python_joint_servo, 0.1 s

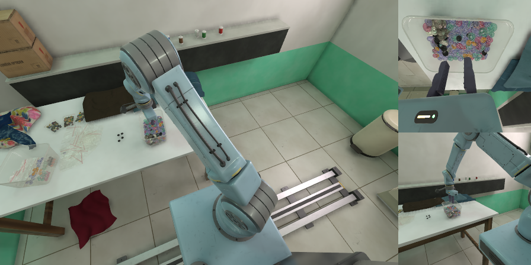R joints -28 44 -11 95 -1 48 78, 573 197 729, 0 1 -100, 98 17 0, 30. Torso joints 360. Camera 7 159 1337, 54 -20 -82, -35 -94 0
arm.servo_j([-0.490, 0.766, -0.191, 1.667, -0.012, 0.843, 1.370])
arm.gripper.move(0.030)
torso.move(0.360)

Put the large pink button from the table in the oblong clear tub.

arm.servo_j([-0.502, 0.709, -0.209, 1.646, -0.052, 0.938, 1.354])
